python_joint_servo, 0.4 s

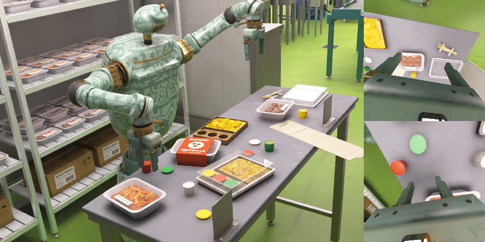R joints 120 62 -109 71 -115 108 -117, 563 -493 64, 0 1 -100, 100 0 0, 55. L joints 147 46 -111 91 164 -126 87, 508 278 250, 0 0 -100, 0 100 0, 110. Torso joints 217. Base. Camera 1481 -1312 721, -62 68 -38, 76 65 -9
right.servo_j([2.102, 1.077, -1.902, 1.233, -2.009, 1.877, -2.039])
right.gripper.move(0.055)
left.servo_j([2.567, 0.804, -1.937, 1.589, 2.860, -2.202, 1.518])
left.gripper.move(0.110)
torso.move(0.217)
base.move(0.000, 0.000, 0.000)

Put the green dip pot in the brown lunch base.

right.servo_j([2.081, 1.027, -1.862, 1.318, -2.014, 1.877, -1.806])
